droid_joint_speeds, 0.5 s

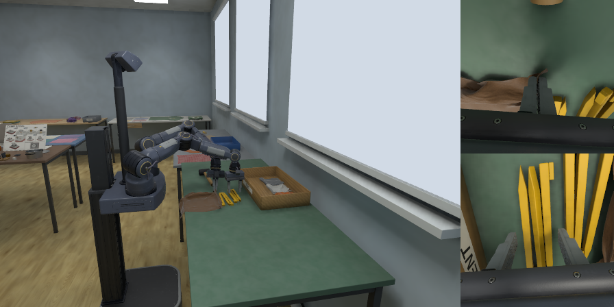R joints -46 95 -80 61 -111 -74 74, 592 -21 42, -1 0 -100, -100 -9 0, 57. L joints 26 67 44 92 -56 51 -46, 485 77 21, -9 -34 -94, 99 1 -10, 2. Torso joints 595. Base. Camera 260 -1587 688, 19 95 -25, 98 -19 0

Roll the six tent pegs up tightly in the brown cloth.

[0.01, 0.02, 0.01, -0.01, 0.01, 0.02, 0.01, 0.49, 0.00, 0.00, 0.00, 0.00, 0.00, 0.00, 0.00, 1.00, 0.000, 0.000, 0.000, 0.000]
